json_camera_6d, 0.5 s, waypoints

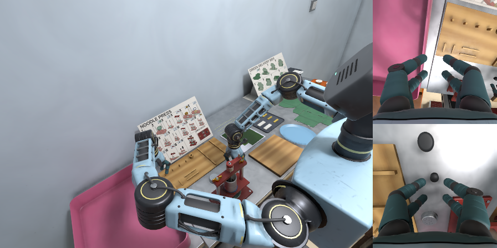R 263 213 956, 19 78 59, 55 41 -72, 32, tips 19 -24 131, 19 24 131, -19 24 131, -19 -24 131. L -123 231 824, 17 77 61, 69 -54 49, 28, tips 18 22 131, 19 -22 131, -19 -23 131, -19 23 131. Base. Camera 832, -17 -78 -61
{"right": {"position": [0.263, 0.213, 0.956], "rotation": [0.811, -0.463, 0.357, 0.554, 0.413, -0.723], "gripper": 0.032, "thumb": [0.019, -0.024, 0.131], "index": [0.019, 0.024, 0.131], "middle": [-0.019, 0.024, 0.131], "ring": [-0.019, -0.024, 0.131]}, "left": {"position": [-0.123, 0.231, 0.824], "rotation": [-0.705, -0.334, 0.626, 0.688, -0.538, 0.487], "gripper": 0.028, "thumb": [0.018, 0.022, 0.131], "index": [0.019, -0.022, 0.131], "middle": [-0.019, -0.023, 0.131], "ring": [-0.019, 0.023, 0.131]}, "base": [0.000, 0.000, 0.000]}

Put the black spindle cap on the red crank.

{"right": {"position": [0.266, 0.235, 0.972], "rotation": [0.812, -0.462, 0.357, 0.554, 0.414, -0.723], "gripper": 0.033, "thumb": [0.019, -0.024, 0.131], "index": [0.019, 0.024, 0.131], "middle": [-0.019, 0.025, 0.131], "ring": [-0.019, -0.024, 0.131]}, "left": {"position": [-0.123, 0.231, 0.824], "rotation": [-0.705, -0.335, 0.626, 0.688, -0.537, 0.487], "gripper": 0.029, "thumb": [0.018, 0.022, 0.131], "index": [0.019, -0.022, 0.131], "middle": [-0.019, -0.022, 0.131], "ring": [-0.019, 0.023, 0.131]}, "base": [0.000, 0.000, 0.000]}
